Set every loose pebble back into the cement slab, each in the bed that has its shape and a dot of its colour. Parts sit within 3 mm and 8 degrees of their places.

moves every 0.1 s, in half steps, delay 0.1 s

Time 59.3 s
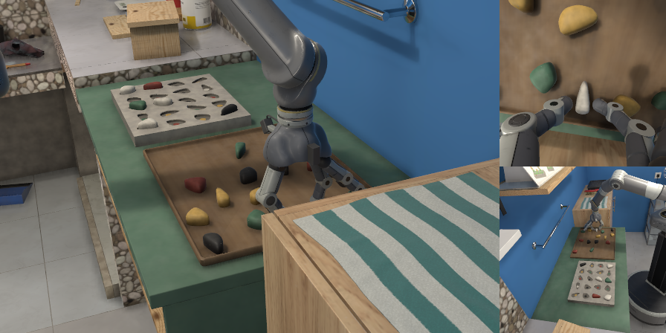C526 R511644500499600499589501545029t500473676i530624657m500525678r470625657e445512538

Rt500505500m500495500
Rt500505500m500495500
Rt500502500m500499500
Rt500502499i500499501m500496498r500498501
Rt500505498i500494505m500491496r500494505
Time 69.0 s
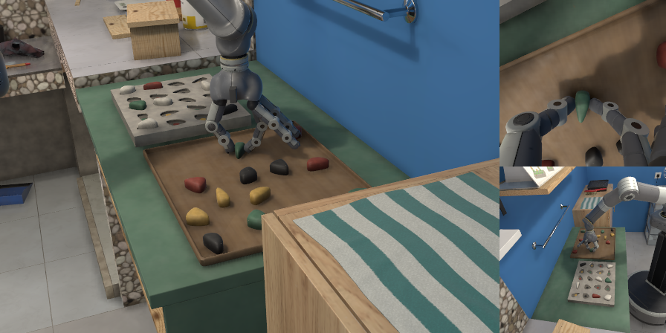C526 R486644579500600500600500490018t500477676i530622659m500519678r470622659e414508590

R499472502t500507498i500492506m500488496r500492506
R493458507i500492506r500492506
R483446513500498500500i500492506m500489496r500492505
R467448525500494500500i500492505r500492505
R452456539500490500500i500492505r500492505
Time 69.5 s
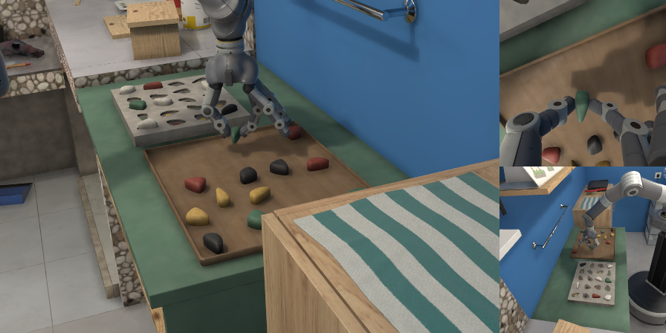C526 R483634581500600500600500491017t500477676i530611668m500518678r470609668e410502590

R437472553499488502500i500493504r500492505
R430486560499486502500i500493504r500492505
R426496562499484502500i500494503r500492504e438482524
R424498564500482500500e438486524
R424500564500482500500i500496502
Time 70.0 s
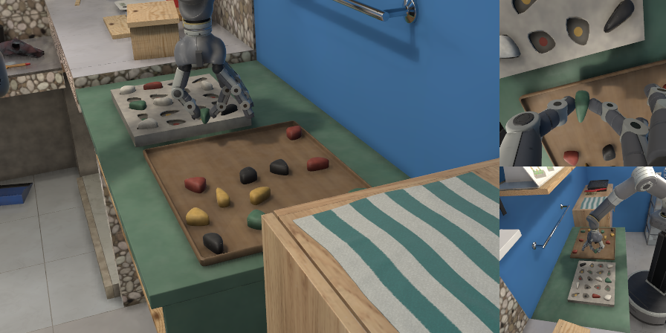C526 R465629596500600500600500504017t500477676i530600674m500518678r470598675e394492594

R424500564499484502500i500496501r500498501
R426500562499484502500
R424500564500484500500
R424502561500484500500i500499501
R426502562500484503500
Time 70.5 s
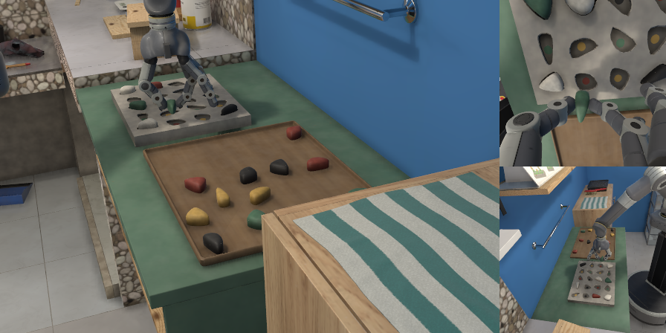C526 R444629614500600500598500520017t500477676i530595676m500518678r470595676e378489599

R430506560500484503500
R437512553500486500500e452508515
R448516541500488500500
R462516532500490500500
R479514519
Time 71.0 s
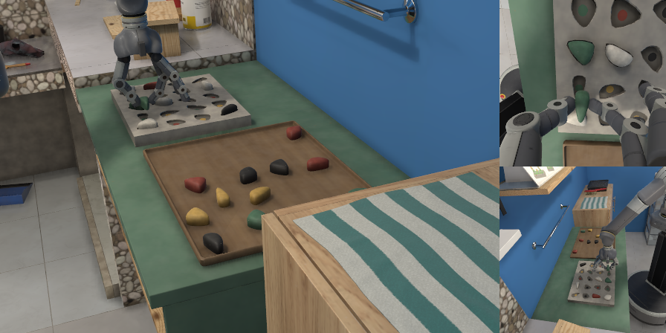C526 R427632628500600500594500533017t500477676i530595677m500518678r470595676e366489602

R489512509502498501500
R496516502
R500522500
R500522500
R500516500
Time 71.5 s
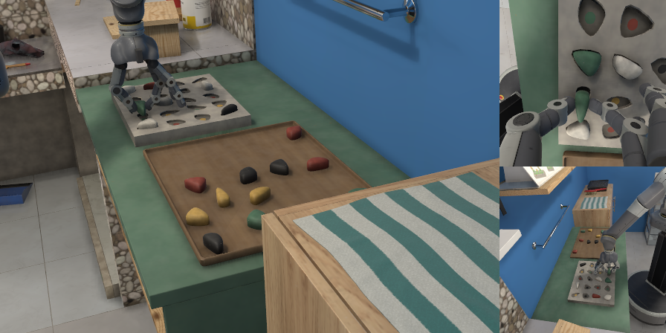C526 R425637630499600500594501535017t500477676i530595677m500518678r470595676e366492604

hold
hold
hold
R501504498500502497500t500504499m500495498
R504508498500504497500t500501500m500499500
Rt500498500m500501500
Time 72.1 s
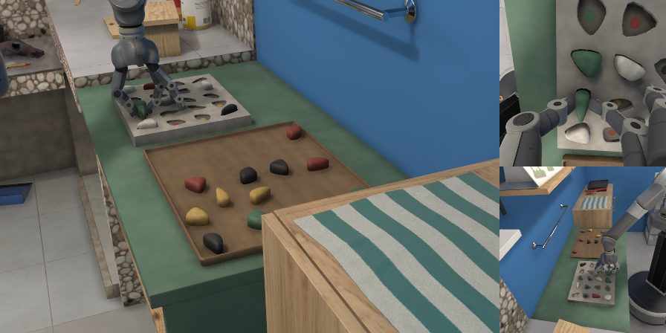C526 R425638630500600500594500534017t500477676i530595677m500518678r470595676e366494605

R503502500t500497500m500502500
Rt500496500m500503500
R500500500t500491500i500509496m500510500r500508496
R498494499t500481500i500517491m500517500r500517491
R500484497t500479500i500517490r500520488
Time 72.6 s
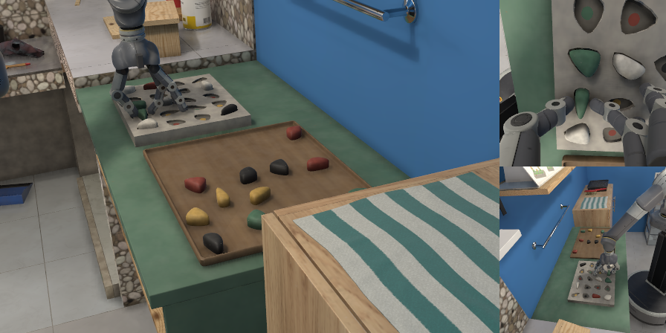C526 R425639630500600500594500533026t500473676i530596676m500523678r470596676e366494605

R508470489t500490500i500514490r500519487
R519462477500502500500t500499500i500512491
R534464456500508500500i500512491r500509493
R549470435500512500500
R566480415499516502500r500503497e547484479
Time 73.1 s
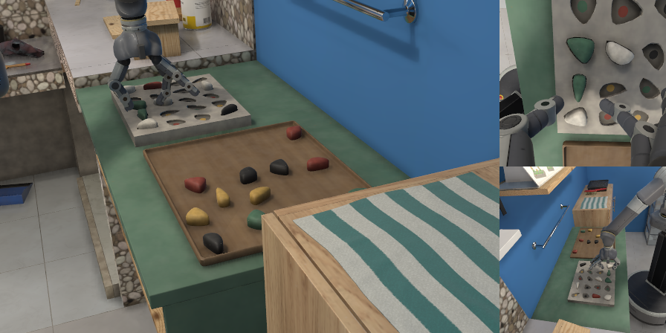C526 R429631624501600500595499531055t500459676i530620661m500537678r470622660e367488601

R577490403499518502500i500502498e558492480
R579498397500520500500r500502498e567498479
R579498397500520500500r500504496
R579498397500520500500
R580500395500520500500
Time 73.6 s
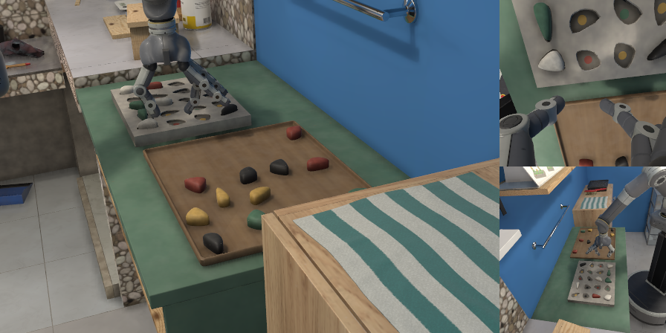C526 R450629598500600500599500514054t500460676i530624657m500537678r470622660e384486595

R580500395498520499500
R579500397498520499500r500503497
R579502397500520500500e571524470
R579506397500522500500r500504496
R574516403498520499500
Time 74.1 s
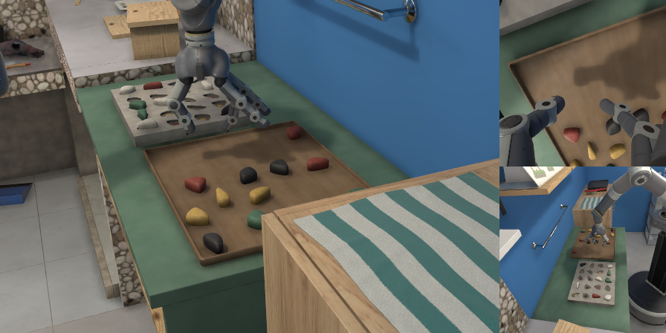C526 R472629570500600500600500495054t500460676i530625657m500537678r470621660e404489586

R569522411500518497500
R555528431501514498500
R540532448500512500500
R522528469
R511520485500502497500
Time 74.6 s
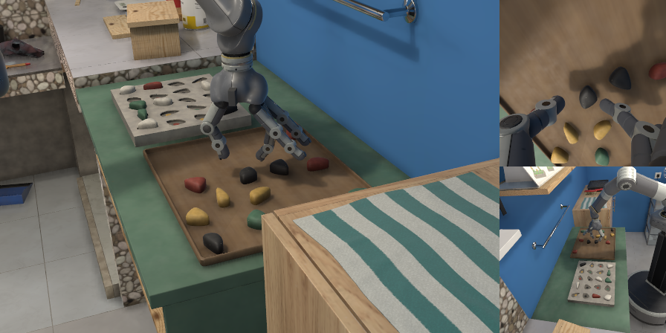C526 R489635548499600500598501479054t500460676i530625657m500537678r470621660e422499577

hold
R501502498
hold
hold
R499516502500502500500t500504500m500496500r500503497
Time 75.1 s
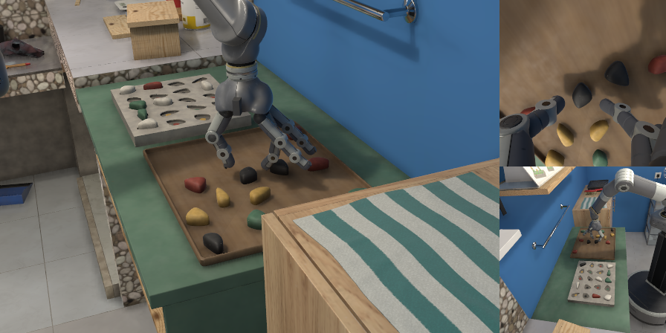C526 R490638546500600500598499478054t500460676i530625657m500537678r470621660e424501576

R498532503502504501500t500505500m500495500
R499532502t500505500m500495500
R502518501t500505500m500495500
R500508500t500505500m500495500
Rt500505500m500495500
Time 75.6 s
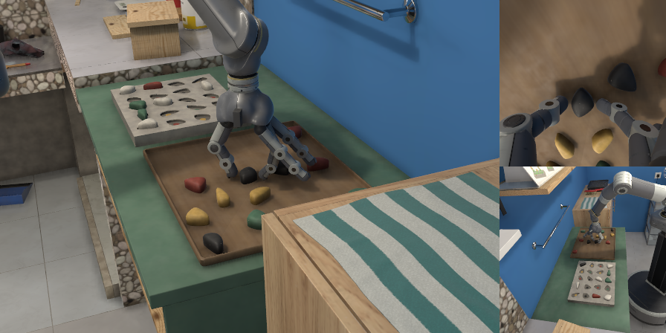C526 R490644546500600500597500476042t500465676i530625657m500531678r470620661e426505576

Rt500505500m500495500
Rt500505500m500495500
Rt500505500m500499500
Rt500502499i500499501m500496498
Rt500504498i500495504m500491497r500502499
R500496500t500507498i500493506m500486496r500497502
